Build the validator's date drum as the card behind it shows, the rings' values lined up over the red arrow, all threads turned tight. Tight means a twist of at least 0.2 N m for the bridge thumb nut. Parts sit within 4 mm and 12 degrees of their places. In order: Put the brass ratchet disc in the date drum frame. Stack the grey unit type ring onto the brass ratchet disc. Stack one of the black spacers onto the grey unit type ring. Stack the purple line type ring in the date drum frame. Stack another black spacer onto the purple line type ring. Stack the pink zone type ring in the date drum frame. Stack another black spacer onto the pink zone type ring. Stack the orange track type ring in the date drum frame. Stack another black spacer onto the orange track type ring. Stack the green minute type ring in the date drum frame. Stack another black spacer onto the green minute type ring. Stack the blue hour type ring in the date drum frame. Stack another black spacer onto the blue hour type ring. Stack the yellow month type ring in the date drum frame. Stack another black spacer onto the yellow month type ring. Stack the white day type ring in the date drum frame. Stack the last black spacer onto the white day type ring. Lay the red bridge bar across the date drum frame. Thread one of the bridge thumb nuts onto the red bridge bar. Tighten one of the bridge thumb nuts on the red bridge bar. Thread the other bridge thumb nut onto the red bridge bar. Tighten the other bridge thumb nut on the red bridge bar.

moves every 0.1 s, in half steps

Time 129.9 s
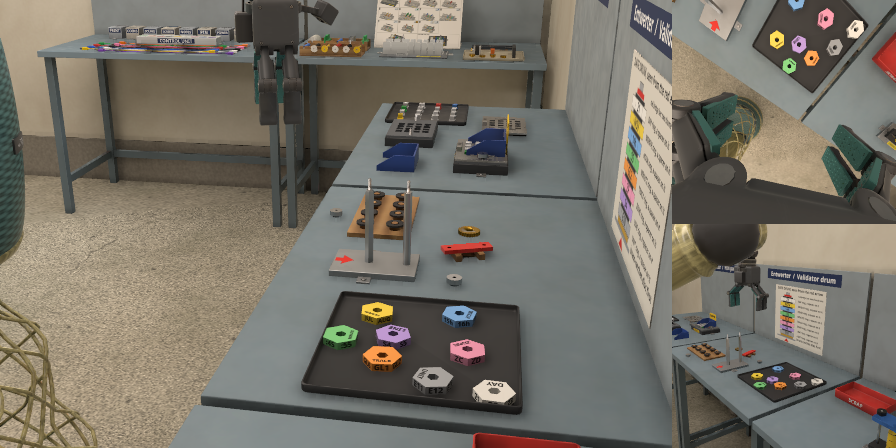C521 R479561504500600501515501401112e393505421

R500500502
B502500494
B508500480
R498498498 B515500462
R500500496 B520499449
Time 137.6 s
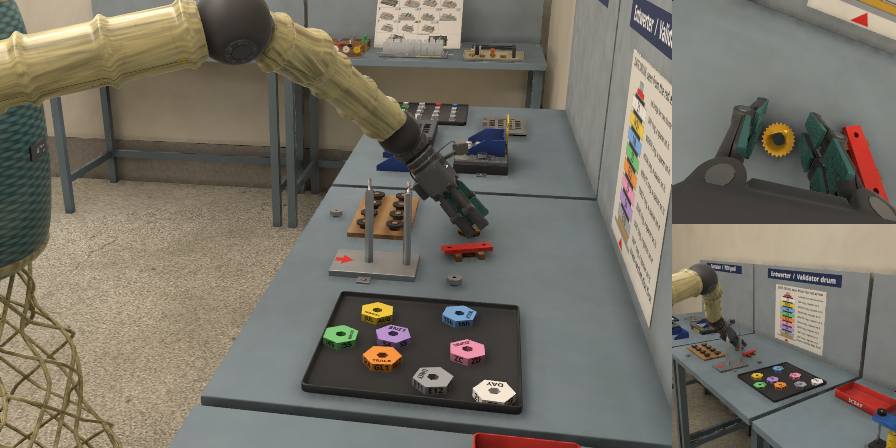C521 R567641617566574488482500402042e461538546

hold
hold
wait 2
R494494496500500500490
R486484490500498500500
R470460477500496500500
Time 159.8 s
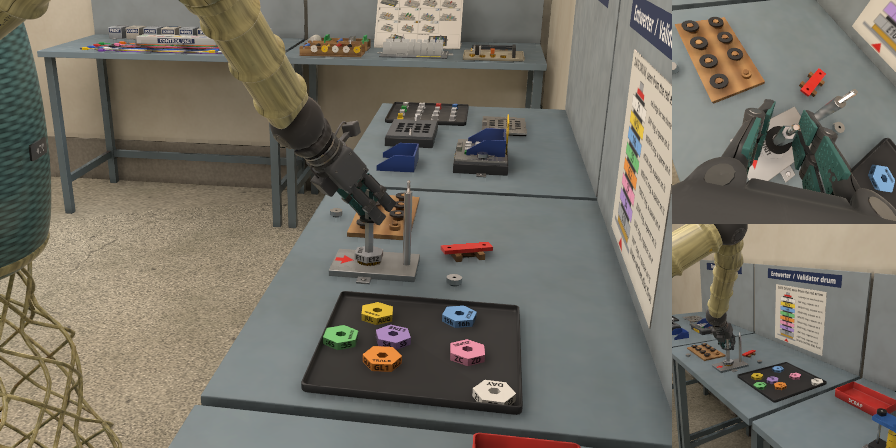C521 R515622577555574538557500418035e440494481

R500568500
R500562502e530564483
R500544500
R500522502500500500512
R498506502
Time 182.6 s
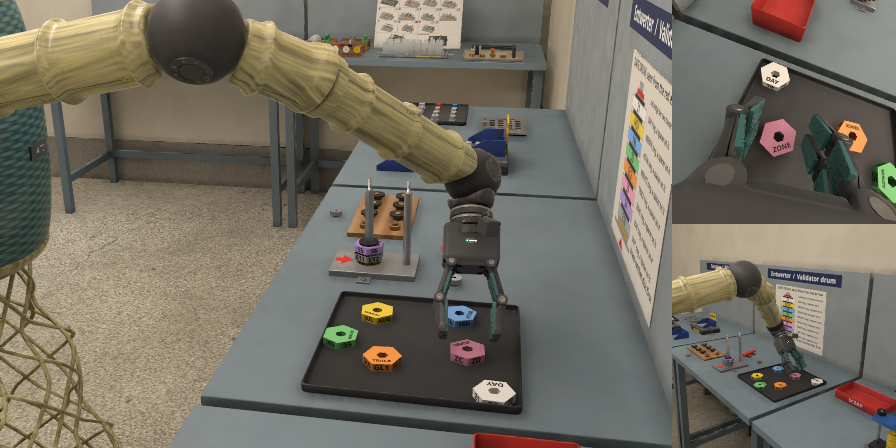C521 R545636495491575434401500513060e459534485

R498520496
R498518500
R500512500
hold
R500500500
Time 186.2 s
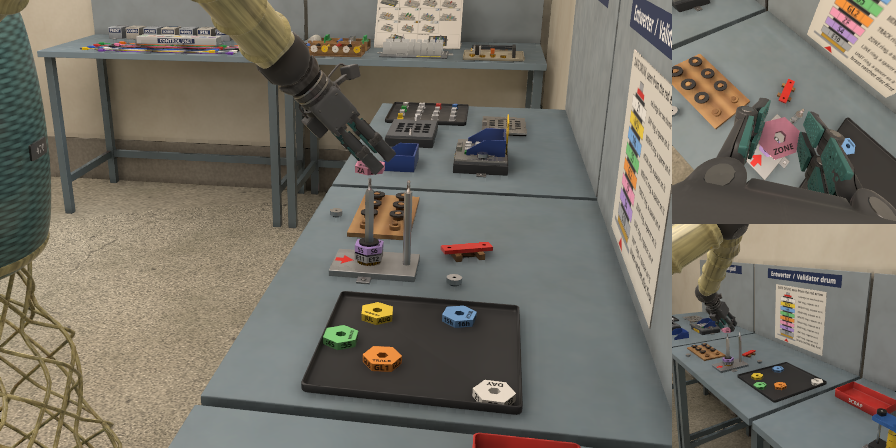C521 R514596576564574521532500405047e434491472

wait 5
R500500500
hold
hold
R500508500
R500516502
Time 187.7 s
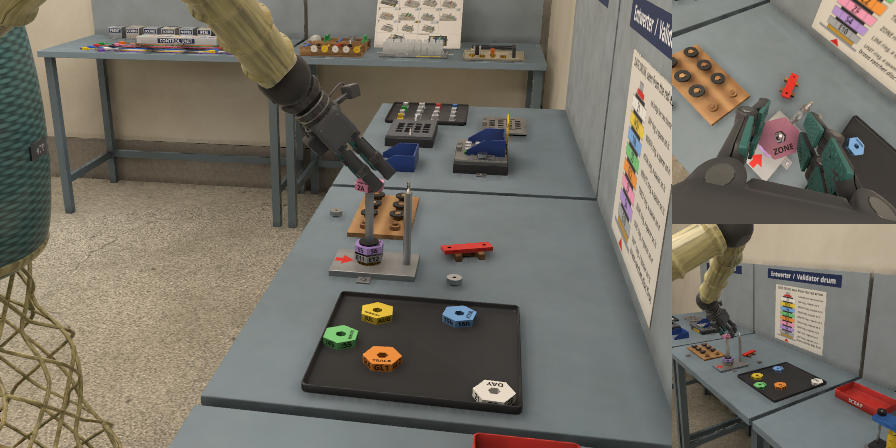C521 R514605576563574522533500406047e438497472

R500546502
R500560500
R500570500
R500574500
R498570500
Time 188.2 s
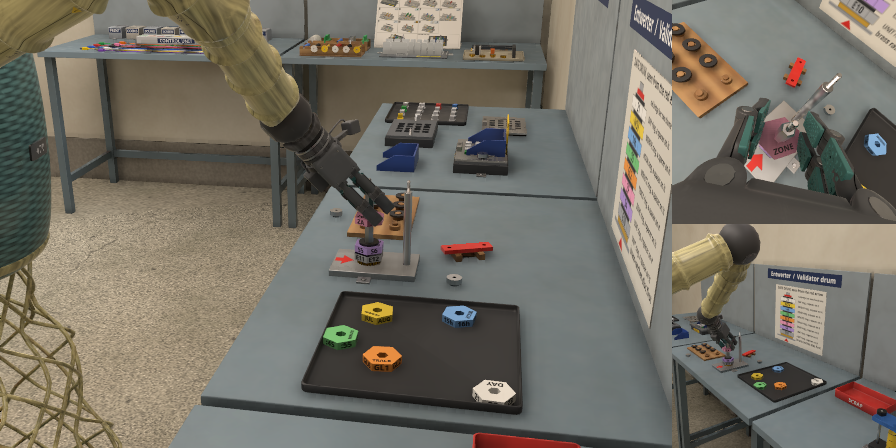C521 R514621577563575522533500406047e445509473

R498548500
R500526500502500500512
R500508500
hold
hold
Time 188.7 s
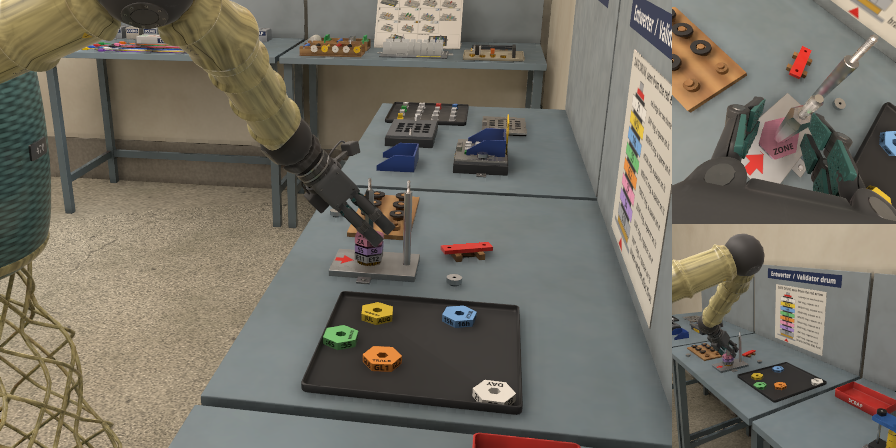C521 R514629576563574522533501406059e448515472

hold
hold
R492496498
R480492494
R458480487
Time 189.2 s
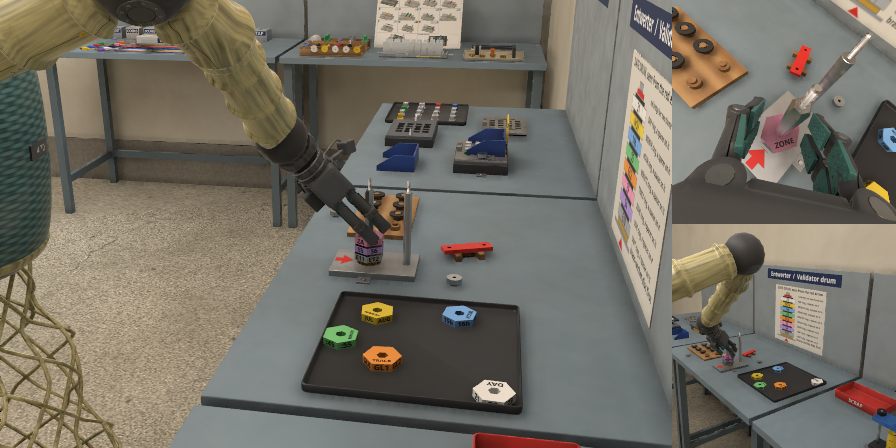C521 R511628575563574522533500406059e447515471

R436470483500498500497
R430468503500494500500
R439478531498490500494
R459490567498486500500
R478502592500482502500
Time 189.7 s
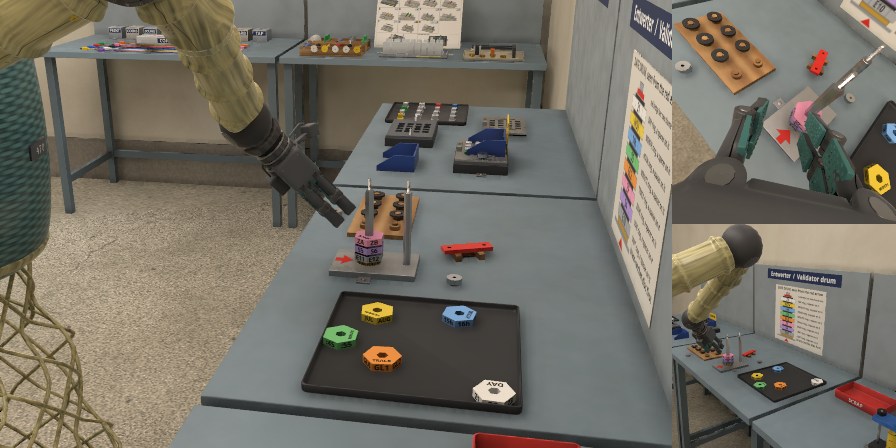C521 R497622584561574527541500409050e444509470

R506510604500482502500
R530514603500484500500
R552518601500486500500
R564520599502488500497
R572518595502490498500
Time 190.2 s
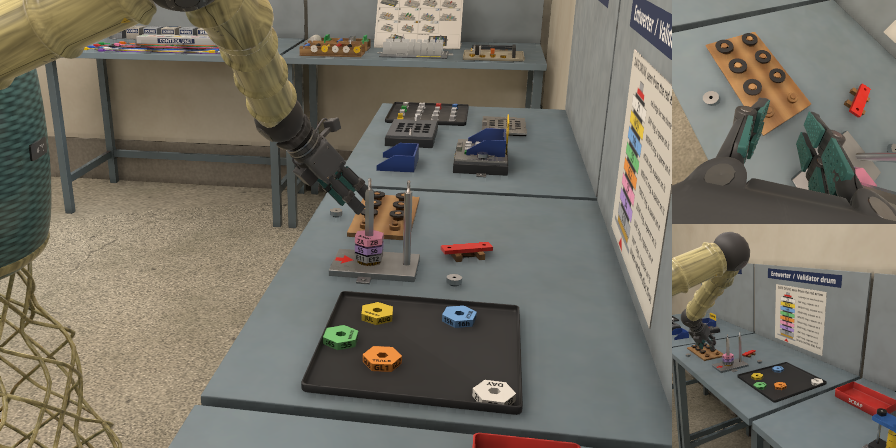C521 R508626611557575535552500415047e454513493

R576520588500492498500
R576518580500492500500e518518590
R571516573502494500500e514518582
R559512555e511520564
R545510537e509518544
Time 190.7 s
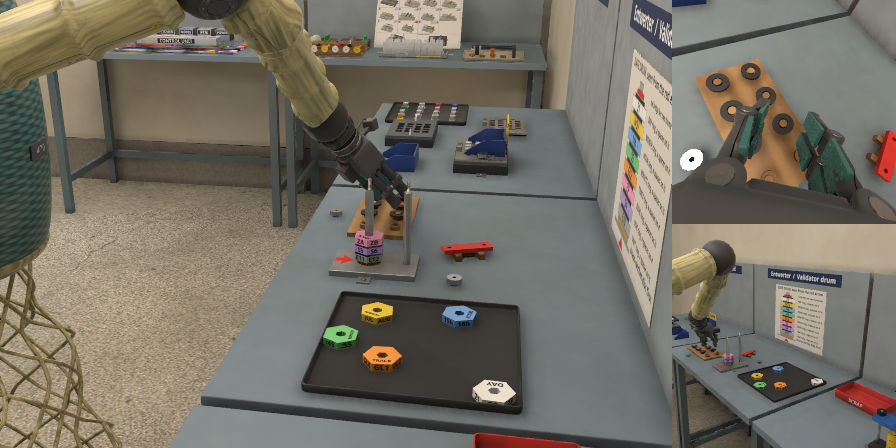C521 R526631630555575538557500418047e458518516

R528506519e504512524
R514502508500498498500e502508510
R504500502
R500498500500500500500
hold
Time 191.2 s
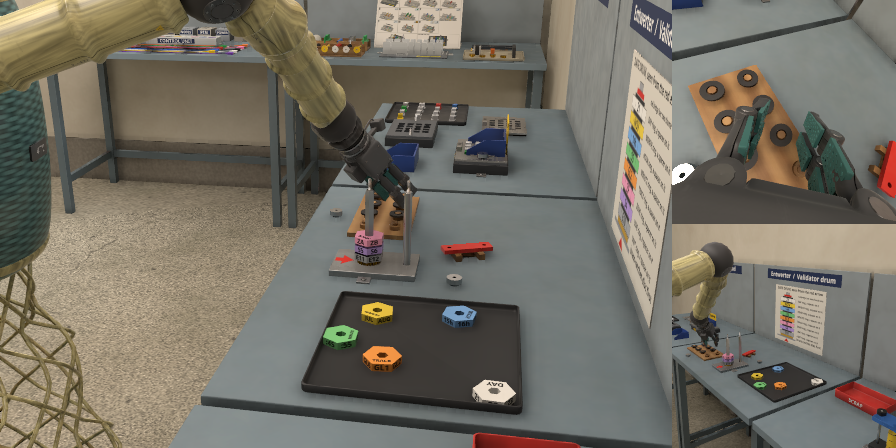C521 R529631632555574538557500418047e459520520

hold
R508506500
R514512502
R514518502
R510522502
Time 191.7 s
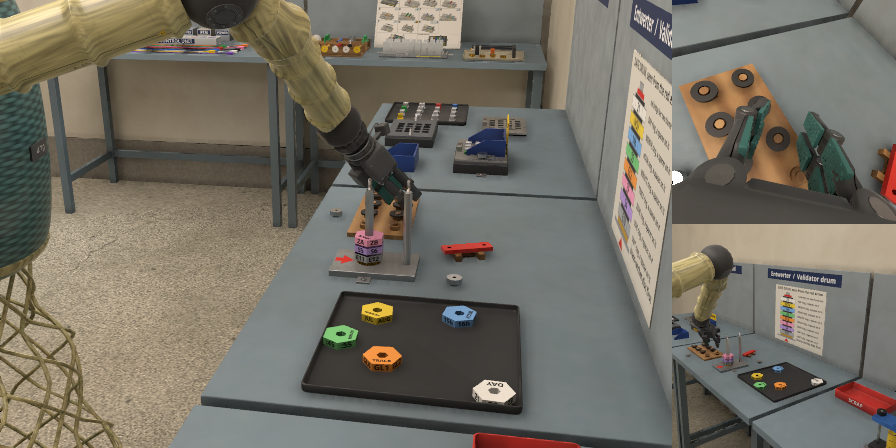C521 R532634632555574538557500418047e460522521

R504520500
R502516500
R502512500
hold
R500502500
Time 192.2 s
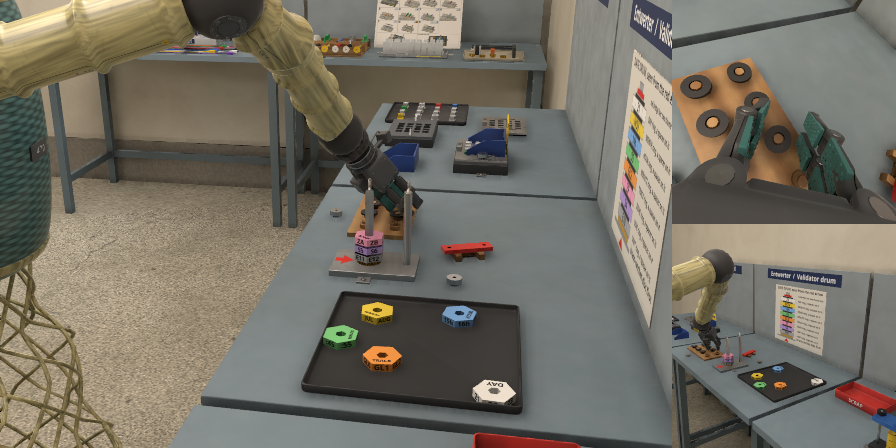C521 R532638632555574538557500418047e461525522

R498500500500500500480
hold
hold
hold
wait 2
R500488500500500500490
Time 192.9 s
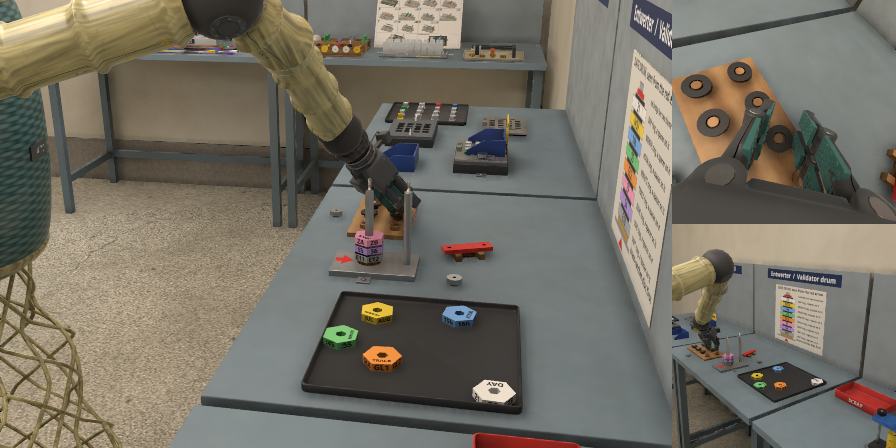C521 R532638632555574538557500418035e461525521

R500474498
R496448488
R491424474
R483414444
R474414420
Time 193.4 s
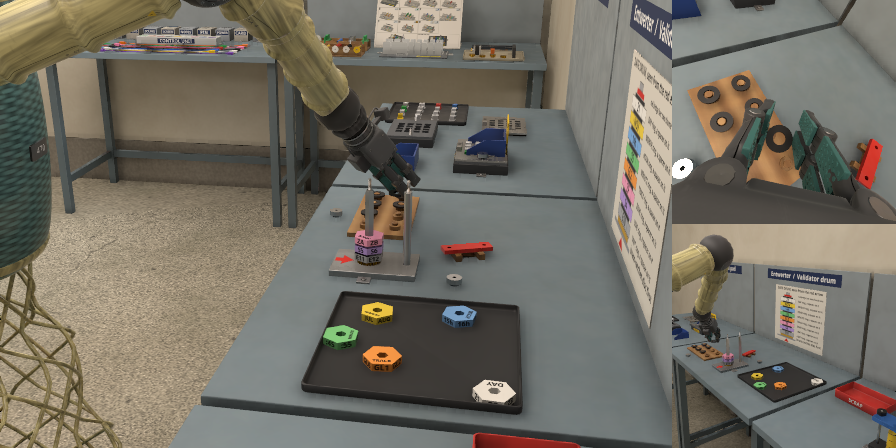C521 R530623626555574538557500418035e456512515

R470418405
R468424397
R466430393
R466434393
R466446393
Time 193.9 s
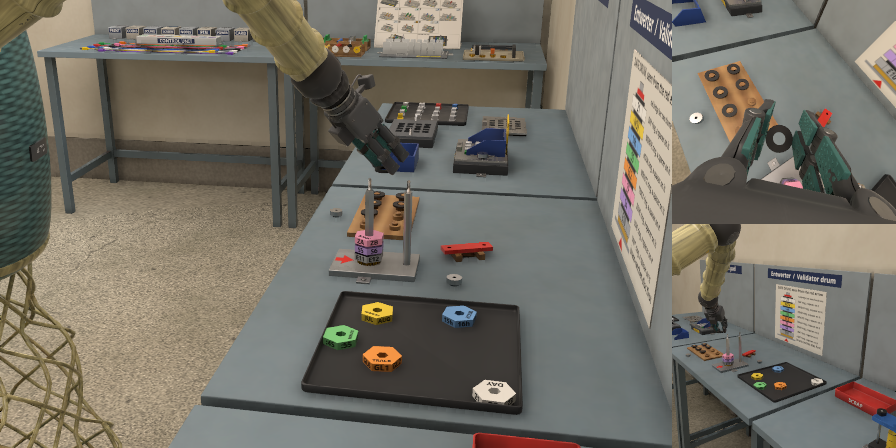C521 R521602598555574539557500418035e442493489

R468462395
R472480413
R481492434
R489500462
R496502482
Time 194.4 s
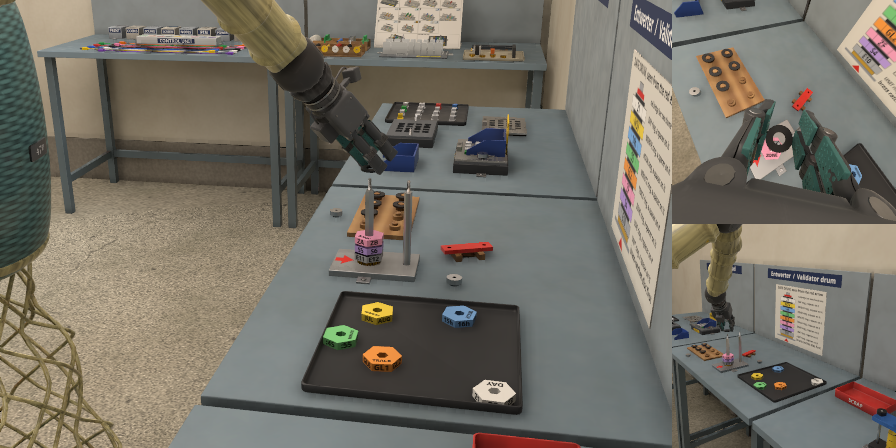C521 R515597578555574539557501418035e431487472

R498502494
hold
hold
hold
R500506502
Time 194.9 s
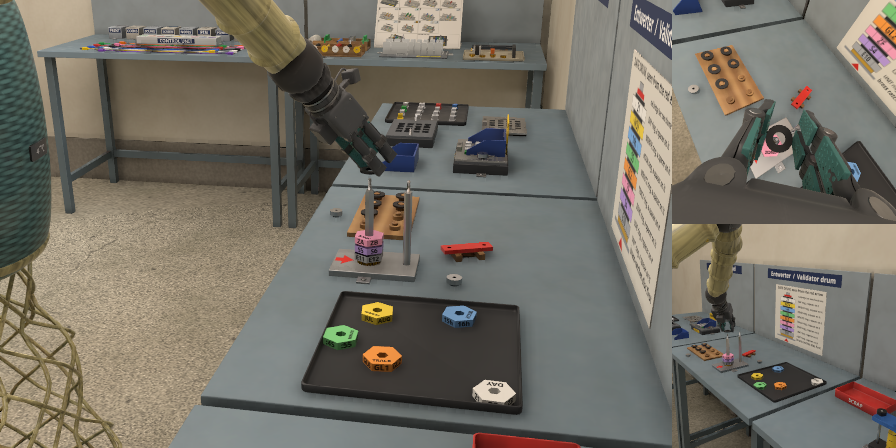C521 R515597577555574538557500418035e430487471

R500514502
R500524502
R500530502
R498530502
R498530500
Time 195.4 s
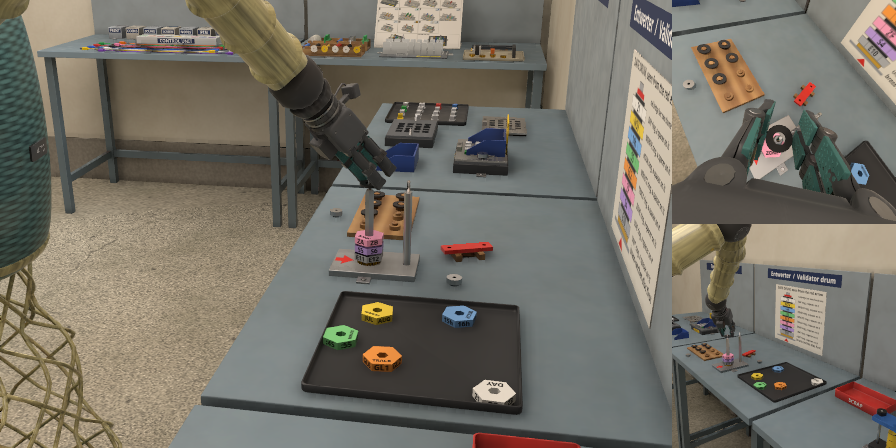C521 R515604577555574538557500418035e434493470

R500532500
R500538500
R500550500
R500562500
R500566500
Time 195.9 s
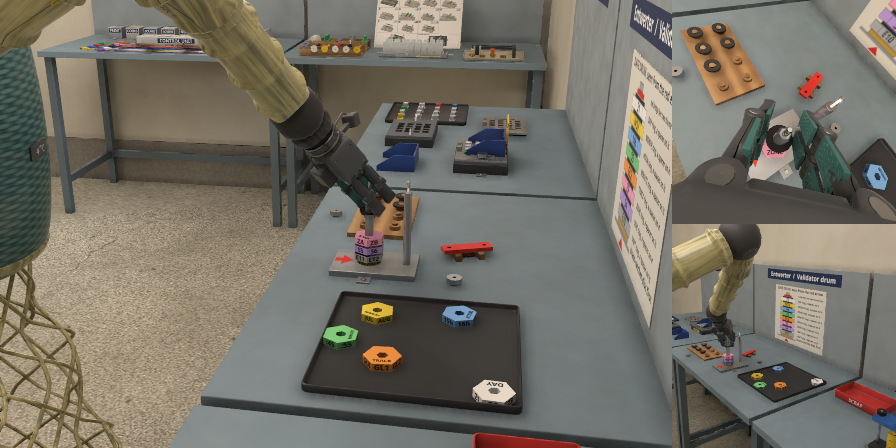C521 R515618577554575538557500418035e440504467

R500562502
R498544502
R498524500500500500512
R498508500
hold
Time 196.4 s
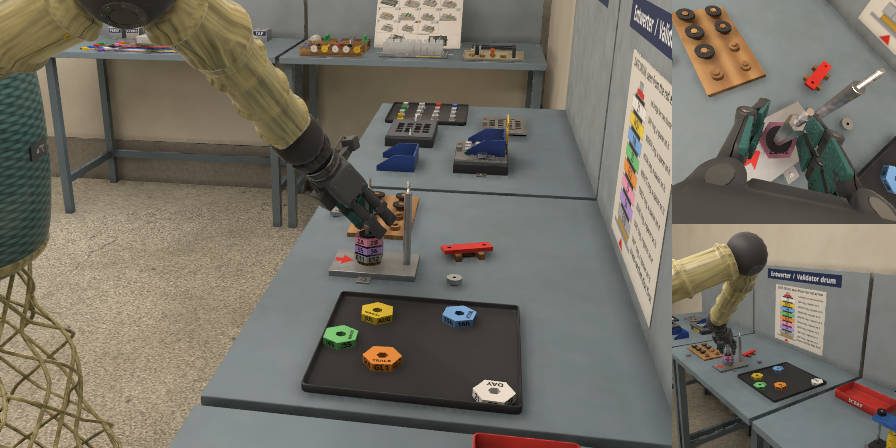C521 R514626577555574538557500418047e444514465

hold
hold
hold
R492494494
R482488486500500498503
R463478467500494498500
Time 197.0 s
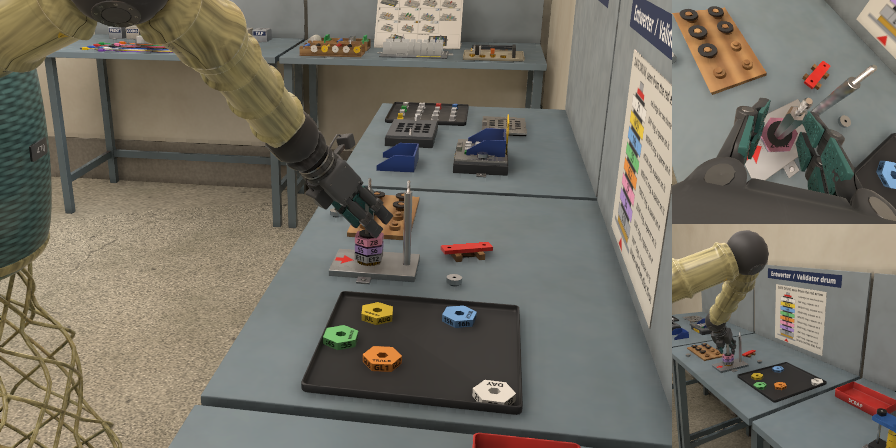C521 R512624575555574539558500418049e443514463

R451474447500484500509
R457478429500466502500e437430459
R470490419498450502503e438396499
R488500414500448500500
R502506412500452500500e472392583
